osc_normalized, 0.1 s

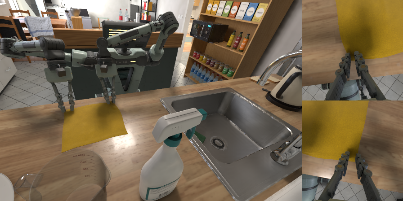R 453 -338 933, 39 1 -92, 3 -100 1, 20. L 445 -159 933, 40 1 -92, 4 -100 1, 12. Camera 991 -222 1327, -72 37 -58, 38 92 10

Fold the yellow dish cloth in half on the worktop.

[-0.004, 0.004, -0.001, -0.002, -0.014, -0.001, 0.83, 0.001, -0.008, -0.003, 0.000, 0.000, 0.000, 0.85]
